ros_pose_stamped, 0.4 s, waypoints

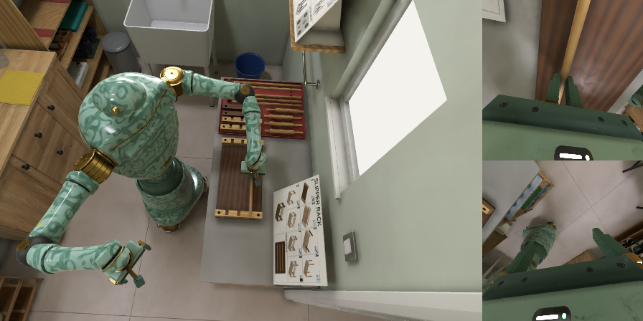R 403 -423 310, 0 0 -100, 0 -100 0, 110. L 539 159 52, -1 3 -100, -88 -47 0, 12. Base. Camera 718 -326 1297, -19 38 -90, 86 51 3
right_pose: {position: {x: 0.4032, y: -0.4234, z: 0.3098}, orientation: {x: 1.000, y: 0.000, z: 0.000, w: 0.000}}
right_gripper: {position: 0.1100}
left_pose: {position: {x: 0.5393, y: 0.1592, z: 0.0520}, orientation: {x: -0.857, y: 0.515, z: 0.014, w: 0.010}}
left_gripper: {position: 0.0124}
base: {forward: 0.0000, left: 0.0000, turn_left: 0.000}

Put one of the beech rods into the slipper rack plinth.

left_pose: {position: {x: 0.5395, y: 0.1582, z: 0.0448}, orientation: {x: -0.857, y: 0.515, z: 0.007, w: 0.006}}
left_gripper: {position: 0.0000}
base: {forward: -0.0001, left: 0.0000, turn_left: 0.000}
